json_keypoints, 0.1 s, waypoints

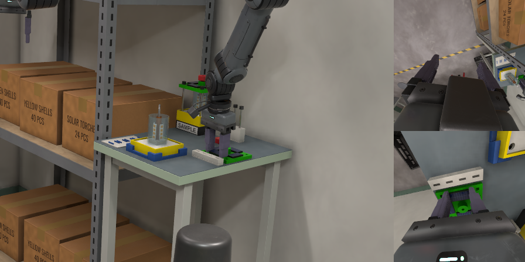R 143 -309 806, 10 -7 -99, 86 50 6, 45. L 392 279 1072, 0 0 -100, 0 -100 0, 94. Base. Camera -1610 219 1339, 93 -25 -25, -24 -97 8
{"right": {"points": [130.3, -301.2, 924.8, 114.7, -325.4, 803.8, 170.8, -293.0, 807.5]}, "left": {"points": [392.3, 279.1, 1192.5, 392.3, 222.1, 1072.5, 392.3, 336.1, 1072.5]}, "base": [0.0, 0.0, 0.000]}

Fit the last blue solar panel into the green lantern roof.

{"right": {"points": [138.8, -307.3, 923.7, 118.5, -324.0, 803.2, 167.7, -295.7, 804.3]}, "left": {"points": [392.9, 279.0, 1192.2, 392.9, 222.0, 1072.2, 392.9, 336.0, 1072.2]}, "base": [0.1, -0.2, 0.000]}
